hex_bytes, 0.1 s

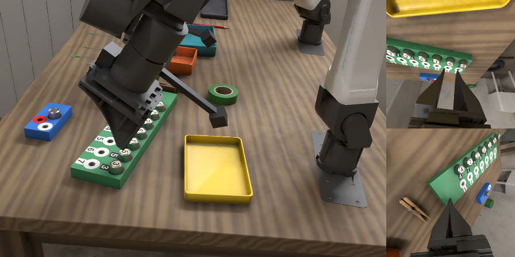R -53 369 715, -33 77 -54, -41 -63 -66, 0. L -72 346 486, -47 87 12, -26 -1 -97, 26. Camera 407, 4 55 83, 100 -8 0

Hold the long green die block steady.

8027ED80D800800800FFF80E7FA8168027F5801A84
